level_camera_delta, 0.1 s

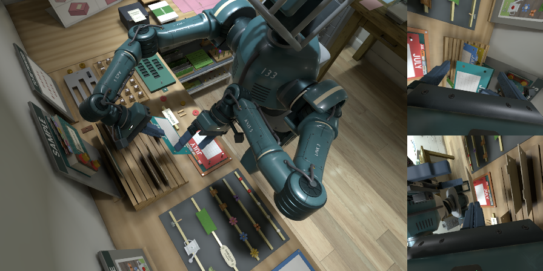R -74 704 398, 73 68 7, -60 69 -39, 0. L 25 706 359, -56 74 -37, -62 -67 -41, 110. Base. Camera 936, 8 87 49, 100 -9 0

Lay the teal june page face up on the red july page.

R507501488503501494500 L491508495500500500500 B500500500
